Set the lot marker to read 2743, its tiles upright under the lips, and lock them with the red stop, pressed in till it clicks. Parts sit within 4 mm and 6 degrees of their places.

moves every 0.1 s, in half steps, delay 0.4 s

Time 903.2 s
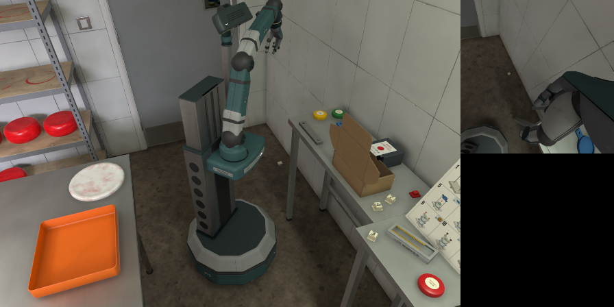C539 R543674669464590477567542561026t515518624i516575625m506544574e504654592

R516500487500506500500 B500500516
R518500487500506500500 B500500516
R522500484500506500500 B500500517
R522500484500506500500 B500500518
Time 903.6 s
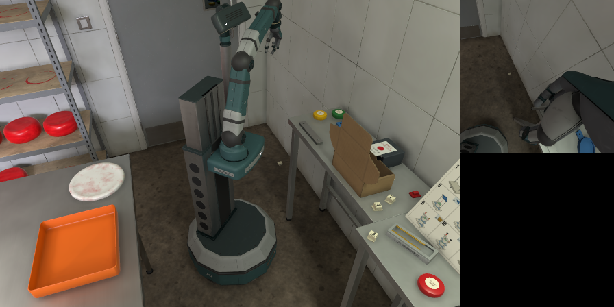C539 R543674670464590477566542562026t515518624i516575625m506544574e504653592

R522498484500506500500 B500500520
R523498482500506500500 B500500520
R525500481500508500500 B500500521
R527500479500508500500 B500500521
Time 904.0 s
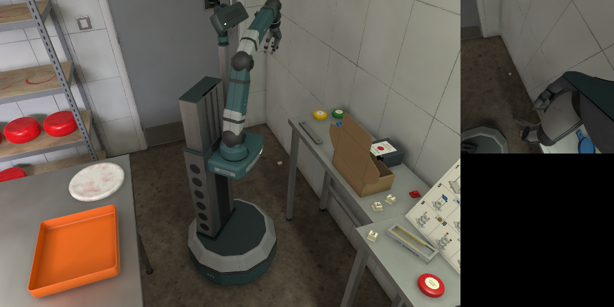C539 R542674670464590477566542562026t515518624i516575625m506544574e504653592

R529500479500508500500 B500500522
R529500479500508500500 B500500523
R531500478500508500500 B500500524
R531500478500508500500 B500500524
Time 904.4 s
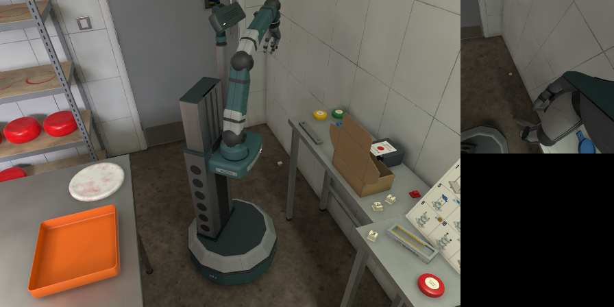C539 R541674671464590477566542562026t515518624i516575625m506544574e504653592

R533500478500508500500 B500500524
R532500476500510500500 B500500525
R532498476500510500500 B500500526
R532498476500510500500 B500500526
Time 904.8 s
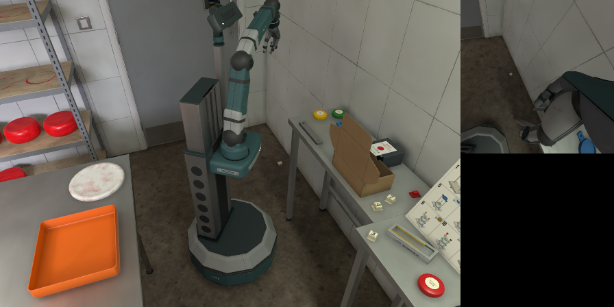C539 R541674671464590476565542563026t515518624i516575625m506544574e503653592

R534500476500510500500 B500500526
R536500475500510500500 B500500526
R536500475500510500500 B500500526
R536500475500510500500 B500500526
